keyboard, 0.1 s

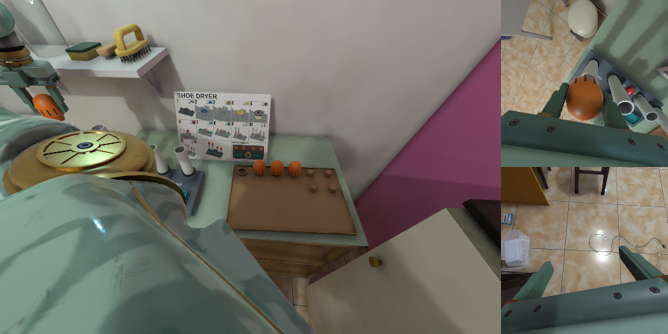R 95 876 -594, -4 81 -59, -97 -16 -16, 110. L -594 269 470, -14 99 -4, 94 15 30, 52. Base. Head 50 49. Camera 1392, 0 75 66, 100 0 0

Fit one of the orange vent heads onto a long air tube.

L> f2 s1 x10
